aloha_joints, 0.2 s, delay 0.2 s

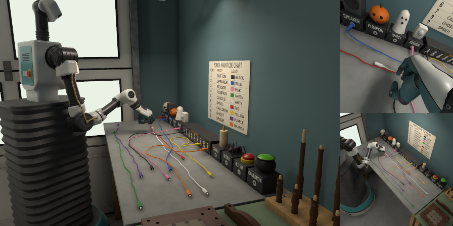R joints 1 11 115 -8 -80 54, 440 -317 46, 15 18 -97, 68 -73 -3, 8, tips 18 30 106, 18 64 108, 7 43 74, -10 40 66, -21 39 60. Torso joints 327. Base. Camera -671 -1406 419, 76 62 -19, 63 -78 -2
[0.012, 0.191, 2.001, -0.146, -1.404, 0.942, 0.09, 0.018, 0.030, 0.106, 0.018, 0.064, 0.108, 0.007, 0.043, 0.074, -0.010, 0.040, 0.066, -0.021, 0.039, 0.060, 0.327, 0.000, 0.000, 0.000]

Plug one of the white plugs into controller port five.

[0.035, 0.189, 1.974, -0.127, -1.388, 0.907, 0.09, 0.018, 0.030, 0.106, 0.018, 0.064, 0.108, 0.007, 0.043, 0.074, -0.010, 0.040, 0.066, -0.021, 0.039, 0.060, 0.327, 0.000, 0.000, 0.000]
